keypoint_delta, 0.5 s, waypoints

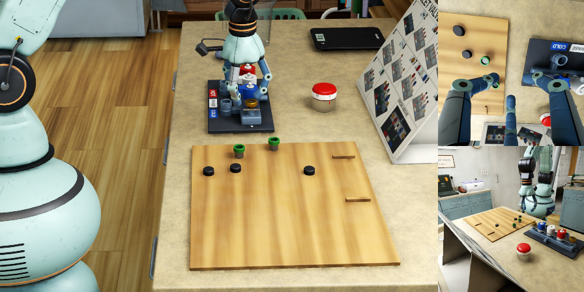R 42 707 1457, 0 100 1, 40 -1 92, 47, tips 0 -32 147, 27 16 146, -27 16 147. Base. Camera 1697, -1 50 87, 100 2 0

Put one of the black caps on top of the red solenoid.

R482527386494500495507501499t500500500i500500500m500500500 B500500500
